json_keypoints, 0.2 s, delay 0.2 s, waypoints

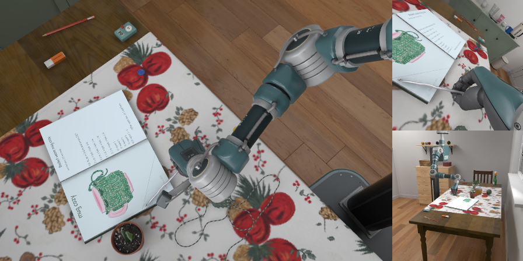R 425 -395 791, 4 0 -100, -9 -100 0, 0, tips 15 45 122, 23 52 125, 6 50 124, -10 43 56, -22 42 51. Camera 521 -145 1669, -19 -33 -92, -81 58 -4
{"arm": {"points": [419.6, -395.2, 911.2, 425.5, -385.3, 791.4, 423.8, -405.2, 791.3], "thumb": [15.4, 45.1, 122.1], "index": [23.3, 51.6, 124.9], "middle": [5.6, 50.2, 123.7], "ring": [-10.4, 43.1, 55.7], "little": [-21.9, 41.7, 50.6]}}

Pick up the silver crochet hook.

{"arm": {"points": [426.4, -394.6, 903.2, 430.9, -384.6, 783.3, 430.0, -404.5, 783.2], "thumb": [17.0, 55.6, 117.6], "index": [21.8, 45.7, 122.3], "middle": [5.4, 45.4, 121.4], "ring": [-10.6, 42.8, 55.8], "little": [-21.3, 40.8, 52.1]}}
